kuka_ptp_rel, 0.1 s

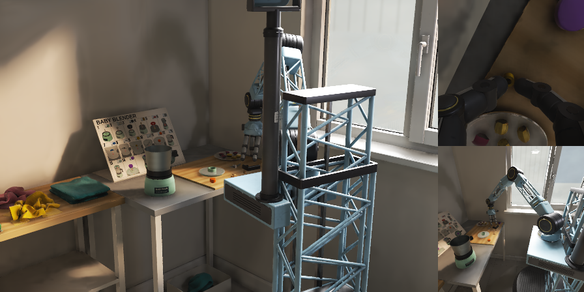R joints 33 46 15 88 -15 48 -145, 746 -298 42, -1 -1 -100, -67 74 0, 7, tips 0 -16 176, 30 125 157, 0 14 178, -30 121 160. Torso joints 441. Base. Camera -1301 1128 776, 83 -49 -27, -51 -86 0

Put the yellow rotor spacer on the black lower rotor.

PTP_REL {A1 -0.02, A2 0.13, A3 -0.02, A4 -0.02, A5 -0.03, A6 -0.08, A7 0.02}
GRIP(0.0)
